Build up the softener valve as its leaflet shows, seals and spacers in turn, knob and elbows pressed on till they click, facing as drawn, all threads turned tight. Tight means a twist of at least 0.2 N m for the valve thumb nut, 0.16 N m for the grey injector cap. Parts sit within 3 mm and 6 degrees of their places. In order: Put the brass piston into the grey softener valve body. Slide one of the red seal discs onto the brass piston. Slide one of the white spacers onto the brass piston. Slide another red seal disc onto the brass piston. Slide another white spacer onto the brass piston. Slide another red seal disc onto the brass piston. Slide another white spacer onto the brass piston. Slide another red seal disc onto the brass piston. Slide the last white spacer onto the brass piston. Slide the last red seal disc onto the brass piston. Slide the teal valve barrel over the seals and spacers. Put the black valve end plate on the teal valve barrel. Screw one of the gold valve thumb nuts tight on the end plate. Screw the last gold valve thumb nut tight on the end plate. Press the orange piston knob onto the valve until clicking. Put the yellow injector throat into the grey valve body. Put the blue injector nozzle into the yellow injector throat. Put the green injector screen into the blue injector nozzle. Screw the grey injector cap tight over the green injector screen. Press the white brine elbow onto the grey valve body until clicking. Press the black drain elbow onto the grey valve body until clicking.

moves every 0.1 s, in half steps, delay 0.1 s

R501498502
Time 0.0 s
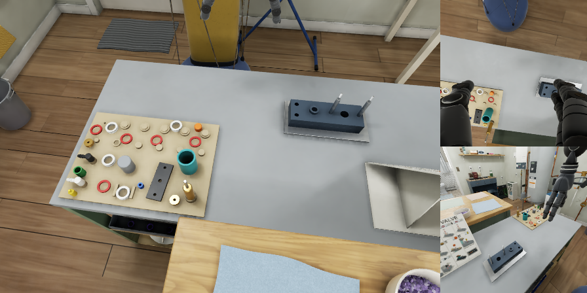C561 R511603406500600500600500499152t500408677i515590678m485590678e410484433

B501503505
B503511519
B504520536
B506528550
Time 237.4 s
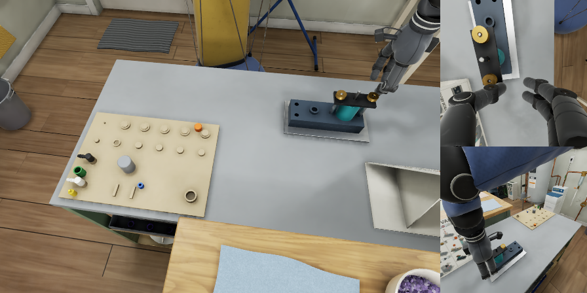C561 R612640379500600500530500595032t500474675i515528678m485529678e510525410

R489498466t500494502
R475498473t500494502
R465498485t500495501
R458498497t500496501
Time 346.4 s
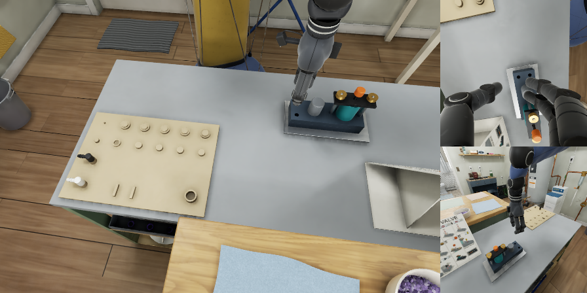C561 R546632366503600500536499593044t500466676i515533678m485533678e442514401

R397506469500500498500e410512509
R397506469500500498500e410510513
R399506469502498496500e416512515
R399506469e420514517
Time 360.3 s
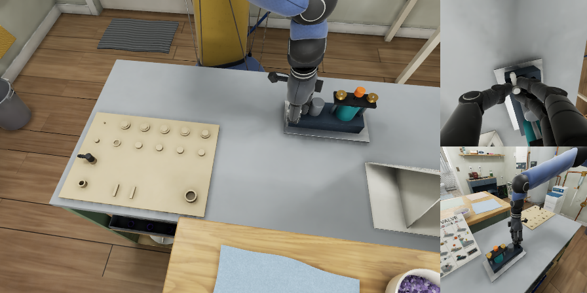C561 R556658369518598508538486591003t500488675i515514677m485512677e442543396

R502512502
R502504502
R502498502498502500500
R502492502
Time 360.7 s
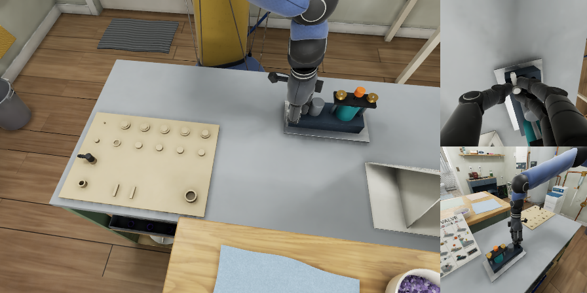C561 R556658369518598507539486591003t500488675i515514677m485512678e442543396

hold
R502492502
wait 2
R502496502t500511495i500490496m500491496
Rt500501500i500499500m500499500
R502498502t500499500i500501500m500502500
Rt500497500i500503500m500503500
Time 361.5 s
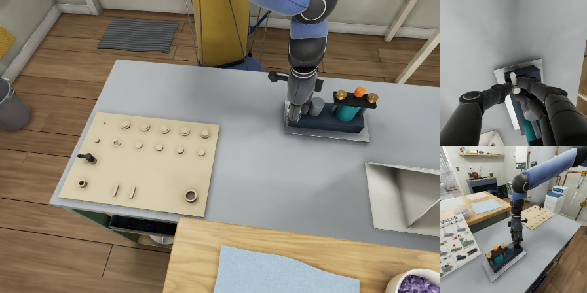C561 R556658369518598507539487591005t500486676i515515678m485513678e442543396

Rt500496500i500504500m500504500
R502496502t500492500i500508500m500508500
R502488502i500508500m500509500
R500478502t500495500i500507500m500508499e498490500
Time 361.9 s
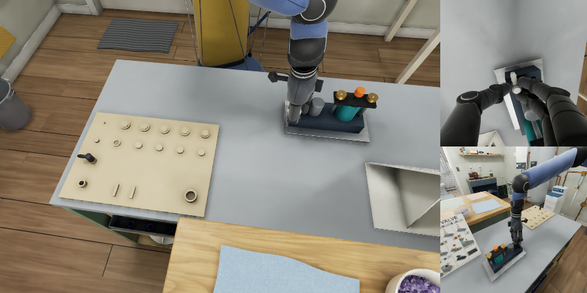C561 R556658369518598507539487591017t500480676i515521678m485519678e442542396

R496460502t500497500i500501500m500505500e496478502
R490444500m500501500e488470504
R472440499500502502500i500498500e474470507
R452442492500504502500m500498500e460468509
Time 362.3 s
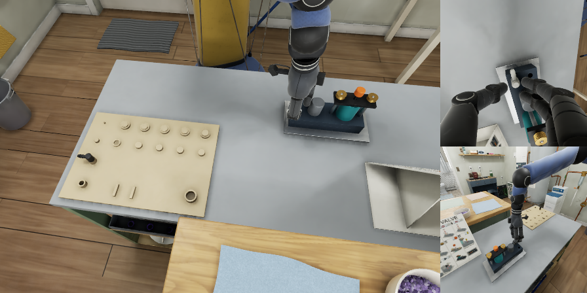C561 R554649369518598506539487591025t500476676i515524678m485524678e438536397

R430458486500504502500
R411476485500504504500
R401490481500506504500
R401498481500506504500e436498516
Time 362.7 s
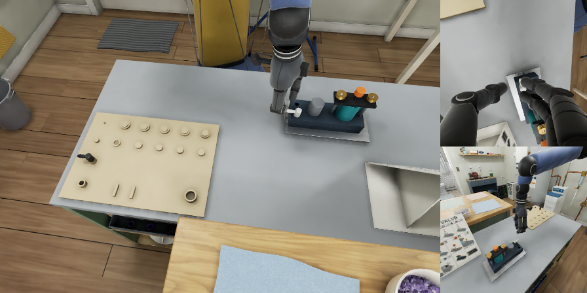C561 R537641365516598505543488590024t500476676i515523678m485523678e422532400

R399502481500504506500e437496518
R399500481500504506500e437498520
R399500481500506504500e435502522
R399500481500506504500e439504522
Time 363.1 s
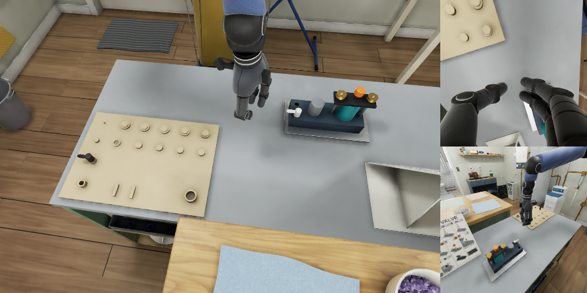C561 R515642360514599505547489588024t500476676i515523678m485523678e407531405

R397502481500504506500e439502524
R399500481498506506500e445502524
R401500481498506506500e445500526
R399500481498506504500
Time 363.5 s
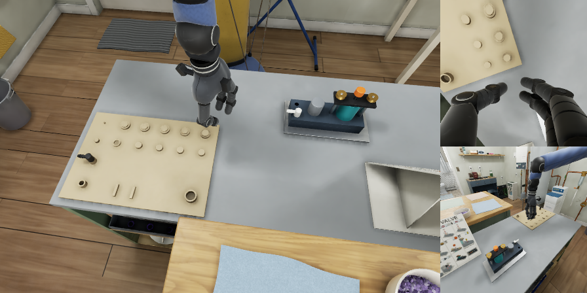C561 R492643355511599504551491586024t500476676i515523678m485523678e393530411

R397500481500506504500
R397500481500504506500
R399500481498504506500e457502525
R401500481498506504500e457500527
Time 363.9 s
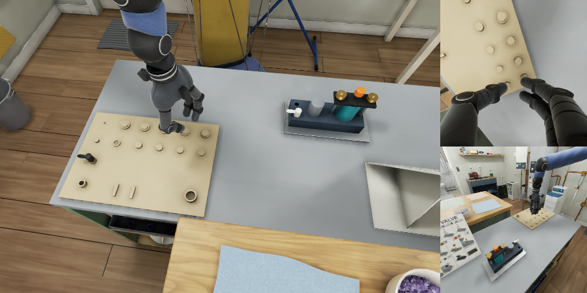C561 R469644350508600503554493584024t500476676i515523678m485523678e381531418

R401498481498506504500
R399500481498506506500
R399500481498506506500
R399500481498506504500e471504521
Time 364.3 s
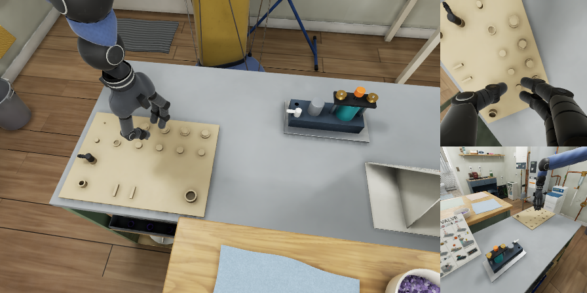C561 R447644345506600502558495581024t500476676i515523678m485523678e371532424

R397500481498506504500
R399500481498504506500
R399500481498504506500
R403500481498506504500e479508517
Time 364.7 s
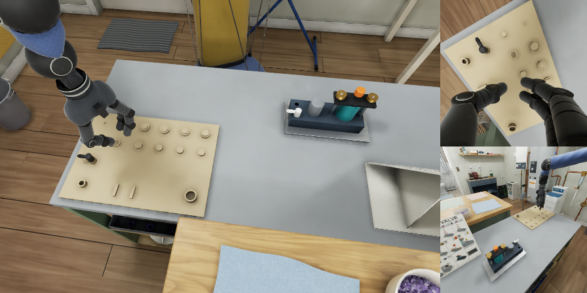C561 R424645340504600501561497579024t500476676i515523678m485523678e364533429

R409510483498506504500e484508513
R422520487498504504500e490512506
R446528492498502504500
R468532495498502504500
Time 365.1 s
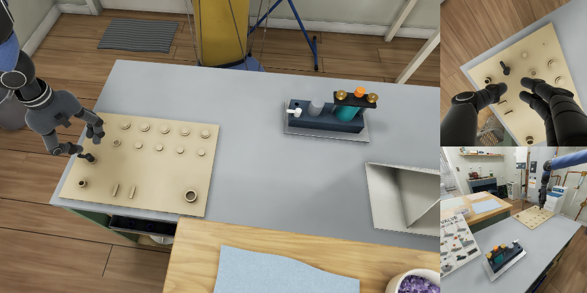C561 R405649336502600500564498577024t500476676i515523678m485522678e361535432

R484526499
R496514500
R502504504
hold
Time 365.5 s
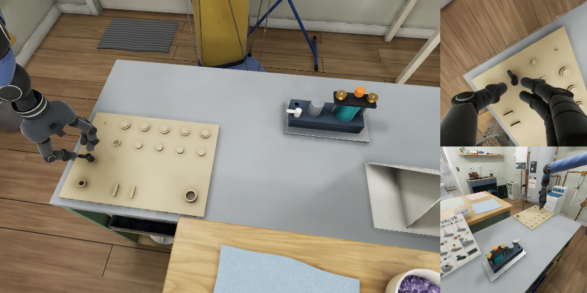C561 R402654335500600500564500577024t500476676i515523678m485522678e361537432

R502496502
hold
hold
hold
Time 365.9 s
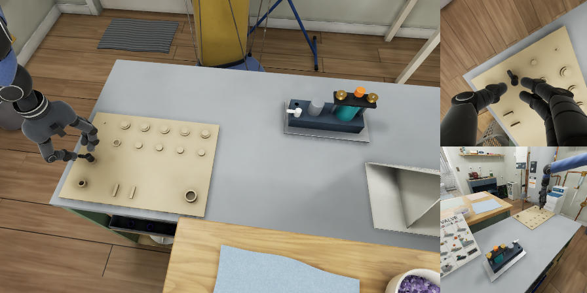C561 R402654335500600500564500577024t500476676i515523678m485522678e361537432

hold
hold
R502494504
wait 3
R502510502
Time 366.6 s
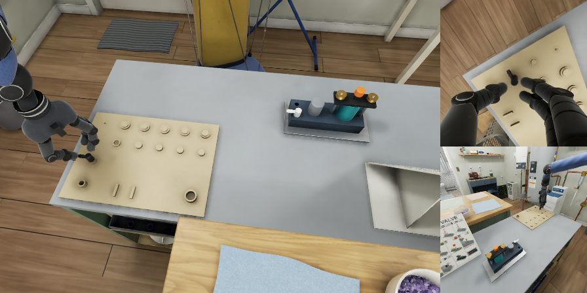C561 R402654335500600500564500577024t500476676i515523678m485522678e360537432

R502522502
R502532502
R502534502
R500528504
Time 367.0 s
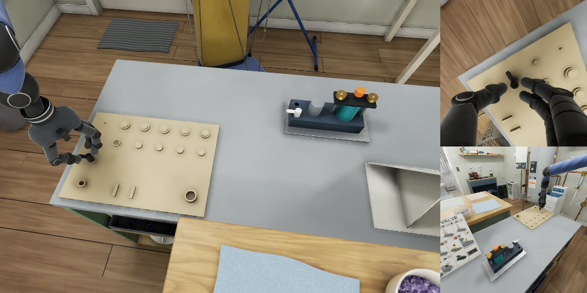C561 R402661335500600500564500577024t500476676i515523678m485522678e362540430

R500516502
R500508504
hold
R502496502
